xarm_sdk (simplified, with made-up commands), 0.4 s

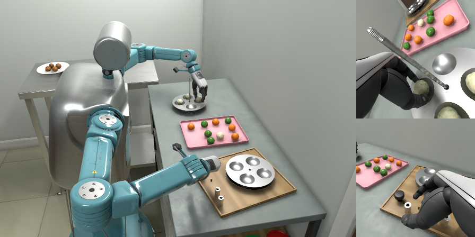R 408 -277 80, -16 59 -79, 97 25 0, 26, tips 15 18 124, 15 76 126, 6 43 75. L 532 286 45, 0 0 -100, -50 87 0, 19, tips 15 -22 124, 15 -67 126, 7 -45 65. Base. Camera 211 -1045 793, 13 83 -54, 99 -16 -2
right.set_servo_cartesian([407.9, -277.2, 80.4, -179.7, -37.9, 104.6])
right.set_gripper_position(232)
right.move_thumb(15.3, 18.4, 124.2)
right.move_index(15.2, 75.7, 125.5)
right.move_middle(6.0, 43.4, 74.6)
left.set_servo_cartesian([531.6, 286.1, 45.0, 180.0, -0.2, -150.2])
left.set_gripper_position(165)
left.move_thumb(14.8, -22.4, 124.3)
left.move_index(14.6, -67.3, 125.7)
left.move_middle(6.7, -44.8, 64.7)
base.move(0.0, 0.0, 0.0)

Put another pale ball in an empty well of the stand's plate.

right.set_gripper_position(231)
right.move_thumb(15.8, 18.4, 124.2)
right.move_index(15.1, 75.3, 125.5)
right.move_middle(6.0, 43.4, 74.7)
left.set_servo_cartesian([533.2, 275.6, 74.6, 179.9, 0.3, -149.7])
left.set_gripper_position(259)
left.move_thumb(14.8, -14.1, 124.3)
left.move_index(14.7, -77.7, 125.7)
left.move_middle(6.7, -43.8, 68.7)
